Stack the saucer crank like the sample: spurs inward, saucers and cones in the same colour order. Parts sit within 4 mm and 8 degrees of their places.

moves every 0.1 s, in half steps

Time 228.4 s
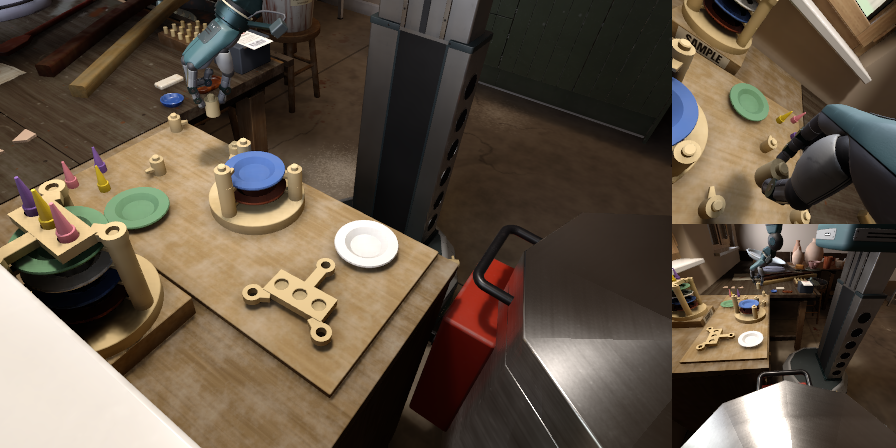C544 R446600439496600505415499448011t515529624i515566625m506543571e473459453

R600498417500466497500
R602502416499464499500
R602502416500462500500
R602502416499462499500
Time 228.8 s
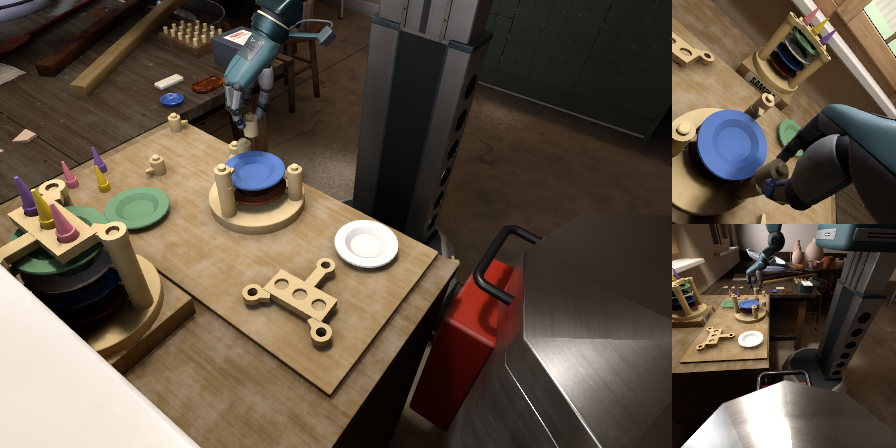C544 R467600423496600504431500428011t515529624i515566625m506543571e484459438

R597502420499464499500
R582506433499470499500
R561510451499478499500
R534510472499488499500
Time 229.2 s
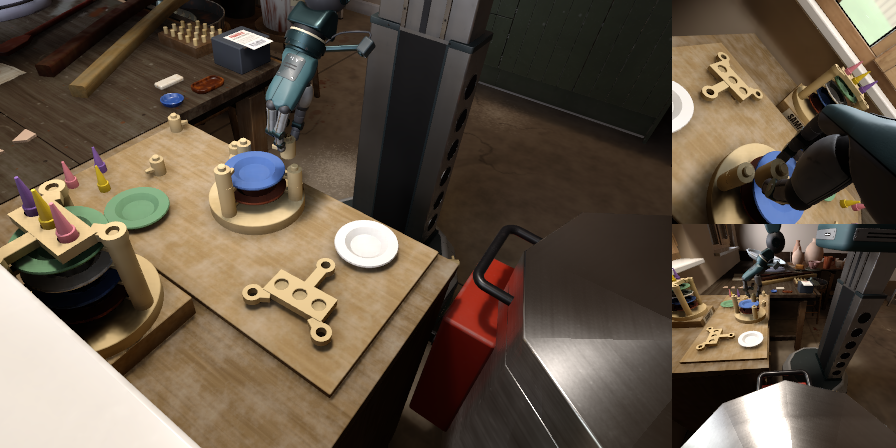C544 R485601407495600503451500413011t515529624i515566625m506543571e496460428

R513504488
hold
hold
R501512499501496501500
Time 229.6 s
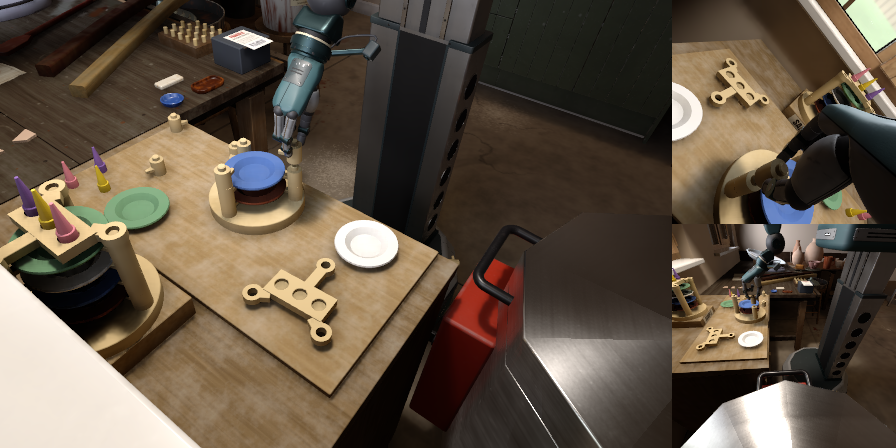C544 R487601406495600503452500412011t515529624i515566625m506543571e497460426

R501522499503494503500
R500524500
R500520500
hold
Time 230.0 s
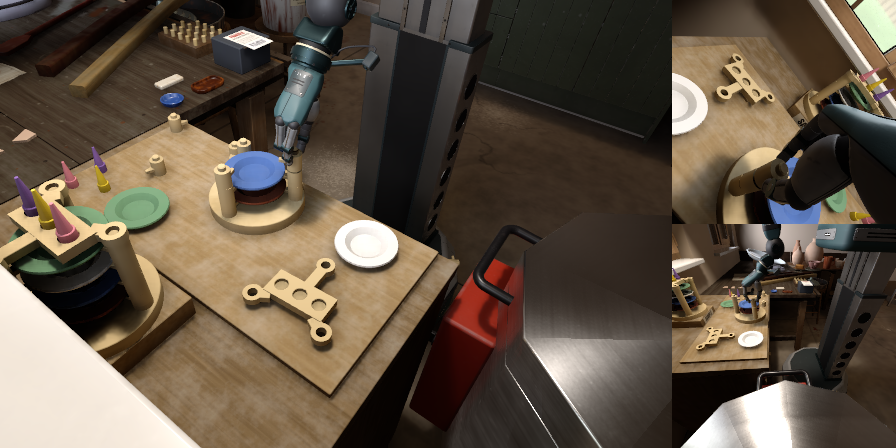C544 R487606406494600504455501411011t515529624i515566625m506543571e496465424

hold
hold
hold
Rt500502500i500498500
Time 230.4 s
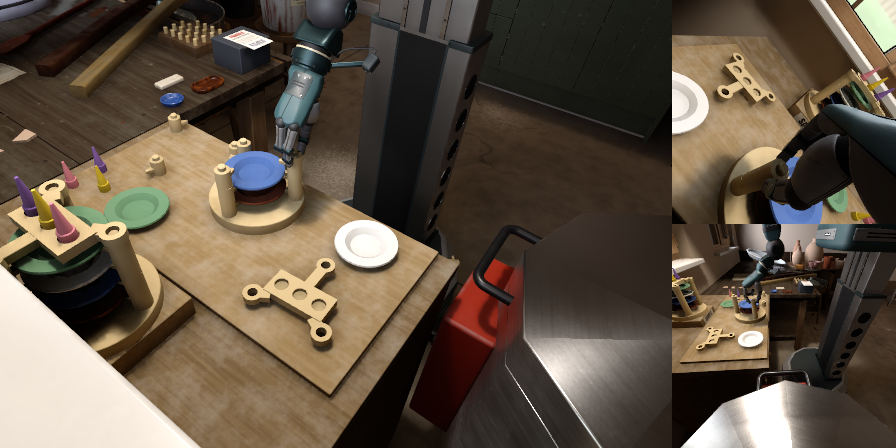C544 R487606406494600504455501411011t515529624i515566625m506543571e496465424

Rt500499500i500499500
Rt500498500i500502500
Rt500496500i500504500
R500502500i500504500
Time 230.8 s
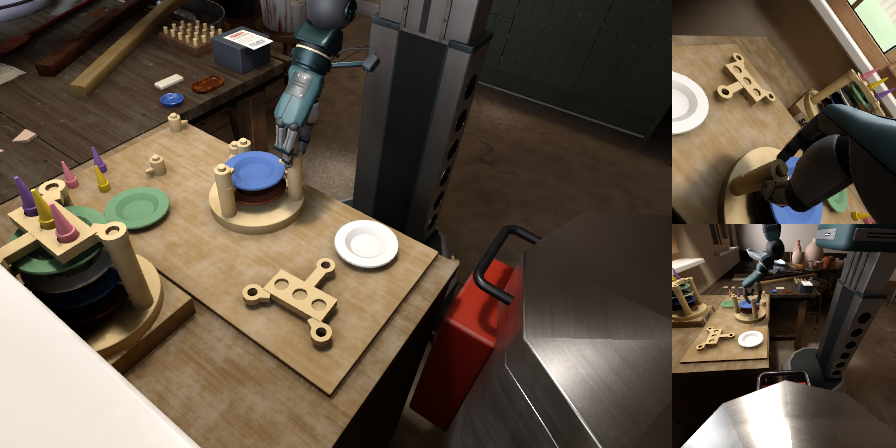C544 R487606406494600504455501411015t515526624i515568626m506543571e496465424

Rm500500501
Rm500500502
Rt500499500
R497484505500502500500t500498500i500501500m500500502
R491460511500506497500m500500502
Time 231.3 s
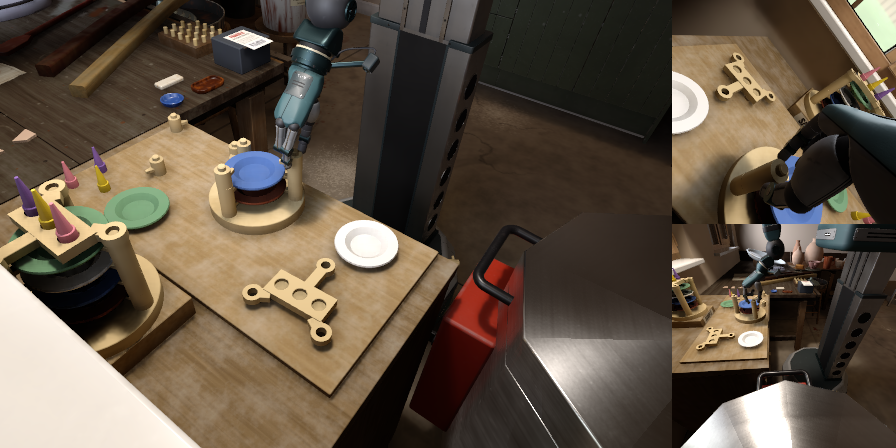C544 R487605406494600504454501411018t515524624i515571626m507543572e496464425

R472454535498520494500
R445472570493540493500
R422490593491556490500
R416500601491562490500
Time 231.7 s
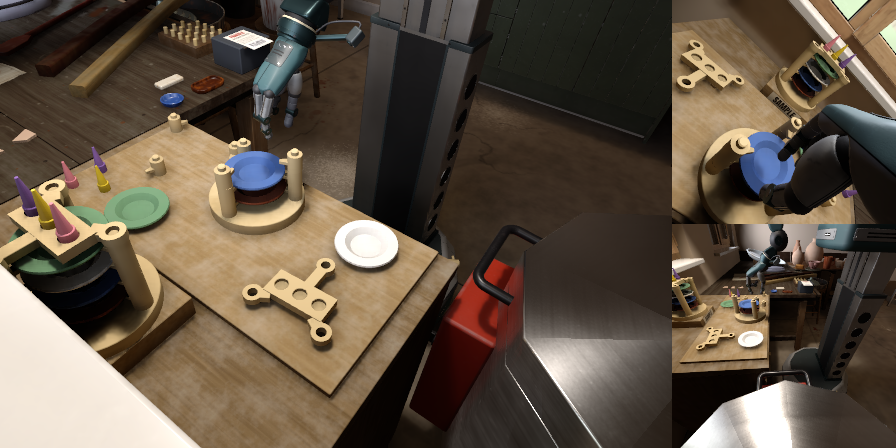C544 R477599418500600501433500426020t515523624i515571626m507543574e488458435

R417504605489562491500
R418508607489562494500
R420526603489558496500
R428554593489552496500
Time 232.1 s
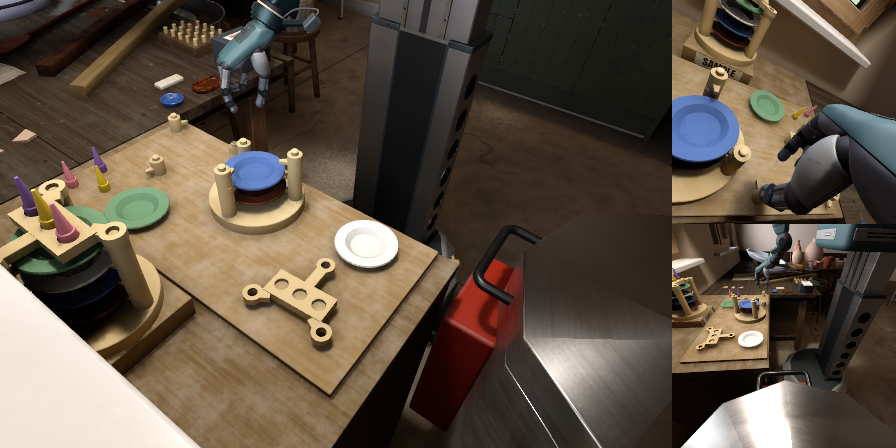C544 R461601438504600491408500462020t515523624i515571626m507543574e473462451

R446572572493540498500
R469576543497522500500
R486558520499508501500
R495528510
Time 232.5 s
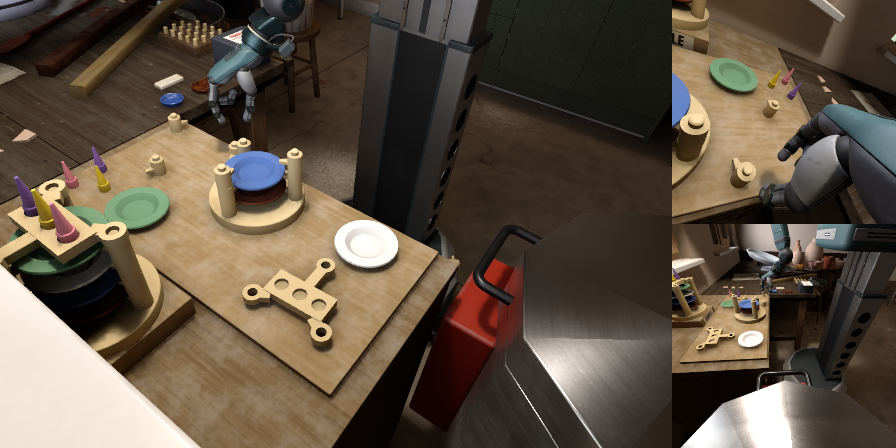C544 R454615448503599486402500480020t515523624i515571626m507543574e462477457

hold
R500500503500500500500
hold
R501512489500496500500
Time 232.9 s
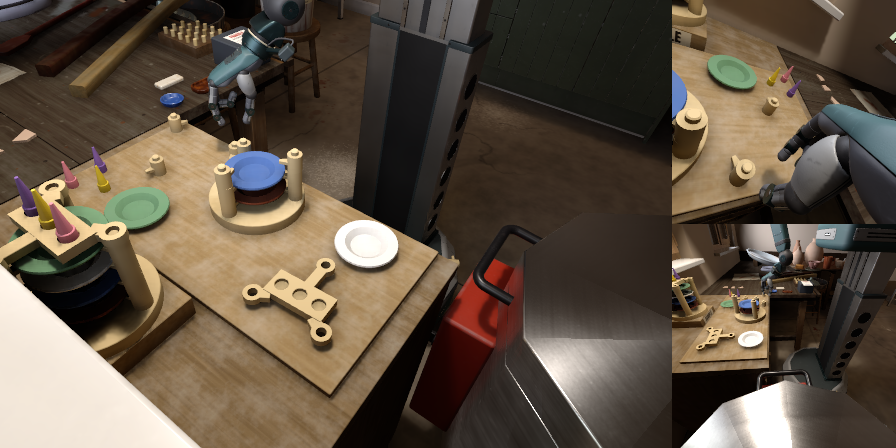C544 R454616448503599486402500480020t515523624i515571626m507543574e461478457

R500532470500490500500
R501548462500490500500
R500552470500492500500
R501540486
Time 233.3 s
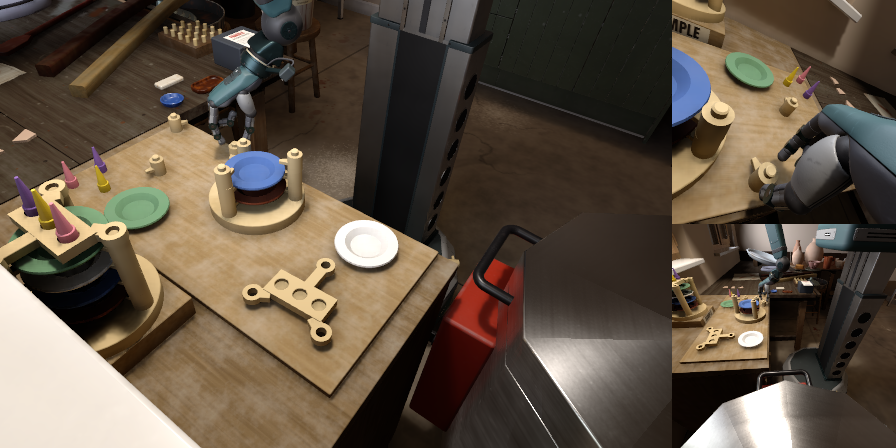C544 R454625442504599487403500474020t515523624i515571626m507543574e461487452

R500520494
hold
hold
R500500500t500505500i500493500
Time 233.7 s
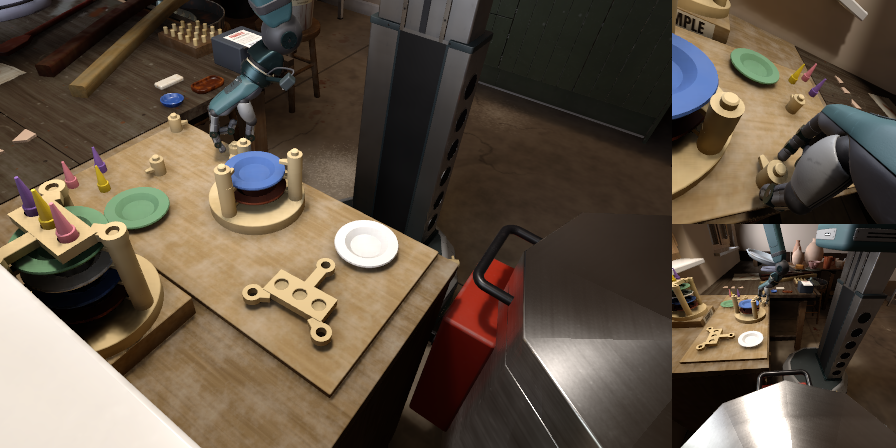C544 R454627441504599487404500474020t515523624i515571626m507543574e461490451

hold
Rt500505500i500493500
Rt500504500i500493500
Rt500501500i500496499
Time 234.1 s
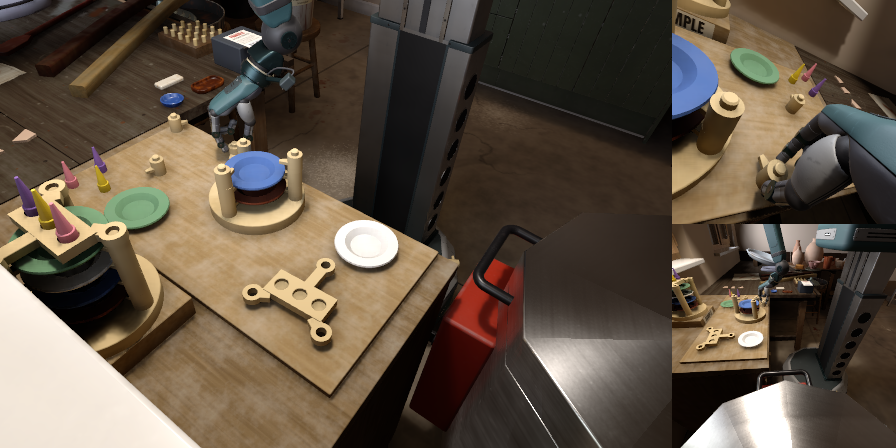C544 R454627441504599487404500474013t515527625i515565626m507543574e461490451

Rt501503499i501496498m500500499
Rm500500498
Rm500500497
Ri500497500
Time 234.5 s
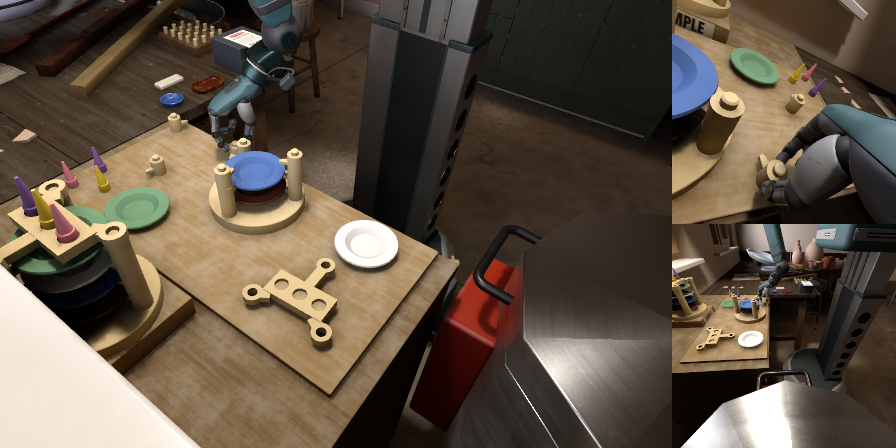C544 R454627441504599487404500474012t515526624i515564625m507543572e461490451

hold
hold
R500500497512482505500
R502502496524462509500
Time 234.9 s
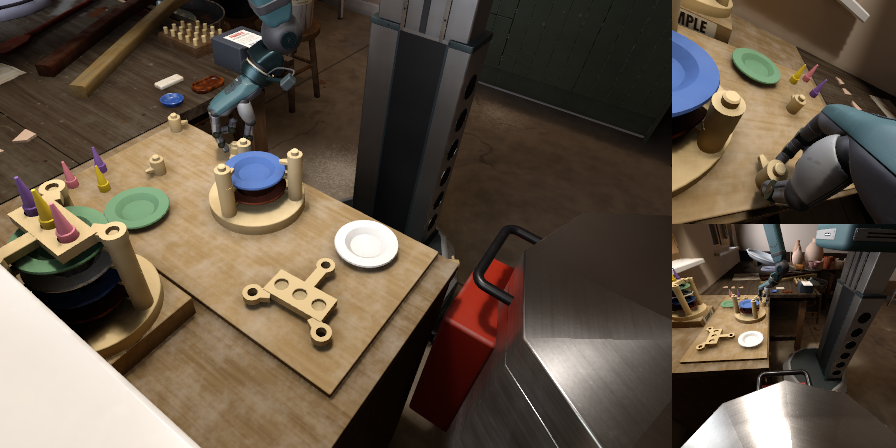C544 R454627441503599490405500469012t515527624i515564626m507543571e461489451

R502502493532450515500
R505500493534442521500
R507502493535438525500
R509502495532440528500
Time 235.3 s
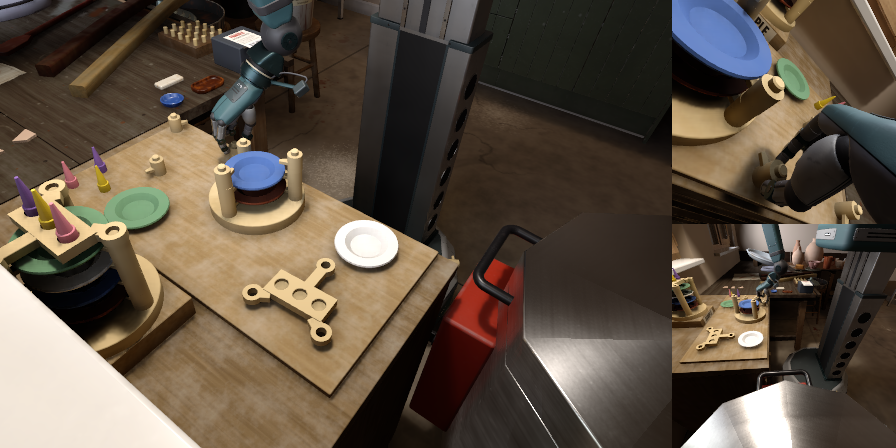C544 R454627441491599510421499438012t515527624i515564626m507543571e463489447

R507502496528448529500
R506502498520460525500
R501502499505486509500
R499500501494512490500t499502500m500500499
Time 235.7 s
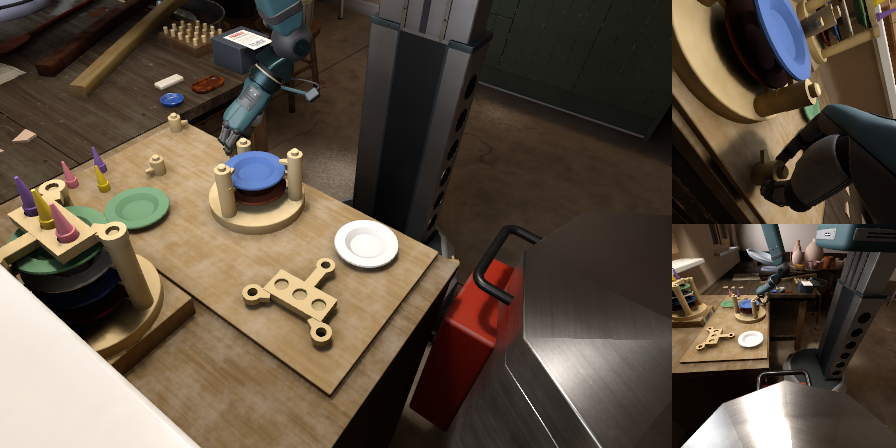C544 R454628441469593520445500416012t515527624i515564626m507543571e464492445

R496498501487526482500
R496494501485528484500
R497472500491518490500
R500442497
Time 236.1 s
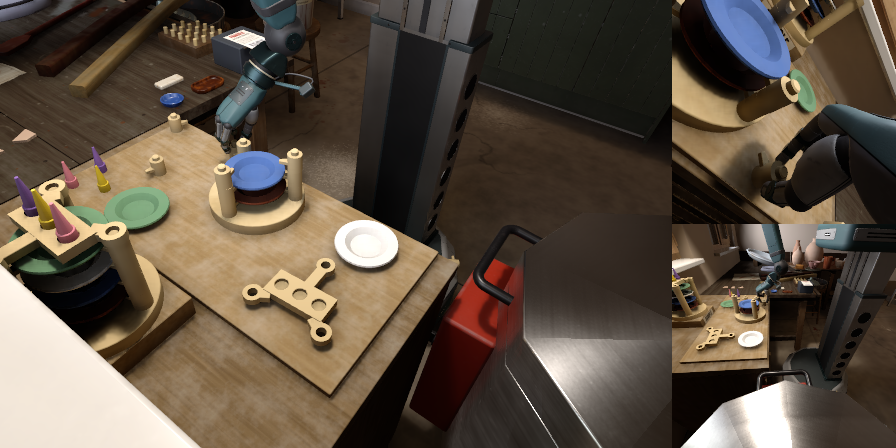C544 R454625441482597516432500426013t514526625i515564626m507543570e464487447

R507410486499496499500
R513392472500490500500
R526398448500482500500
R536420429500476500500
